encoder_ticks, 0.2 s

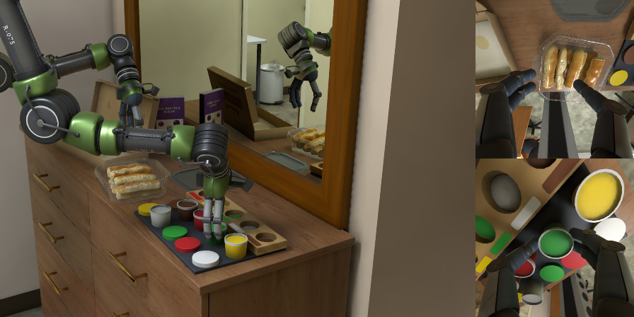R joints 44 11 77 40 -86 91, 457 -487 947, 0 0 -100, -74 -68 0, 44, tips 0 -30 145, 12 30 146, -12 31 146. L joints -22 14 90 41 -93 107, 504 -32 1052, -1 -4 -100, -19 -98 4, 58, tips 0 38 146, 12 -37 146, -12 -37 147. Torso joints 840. Base. Camera -336 -1530 1588, 60 73 -34, 78 -63 2
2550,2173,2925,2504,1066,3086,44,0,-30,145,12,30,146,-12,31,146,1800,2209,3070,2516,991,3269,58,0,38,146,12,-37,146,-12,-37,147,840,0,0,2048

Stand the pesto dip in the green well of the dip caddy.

2550,2169,2959,2503,1043,3106,28,0,-23,143,12,23,145,-12,23,145,1800,2208,3070,2516,991,3269,58,0,39,146,12,-37,147,-12,-38,147,840,0,0,2048
